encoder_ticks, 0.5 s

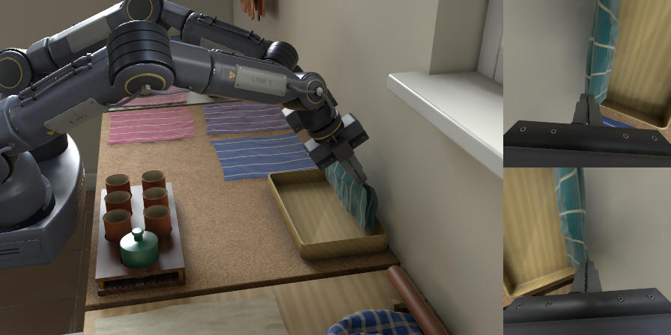R joints 11 56 23 63 -57 40 -62, 736 -219 142, 54 0 -84, 84 0 54, 2. L joints -22 72 5 44 -47 48 -46, 736 -38 143, 54 0 -84, -84 0 -54, 2. Torso joints 524. Base. Camera 342 -1169 676, 16 88 -45, 98 -19 -1
2171,2681,2305,2763,1395,2504,1348,2,1796,2864,2102,2546,1514,2593,1523,2,524,0,0,2048

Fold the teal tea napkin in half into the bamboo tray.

2172,2694,2293,2761,1385,2484,1361,0,1797,2885,2099,2528,1513,2590,1524,0,524,0,0,2048
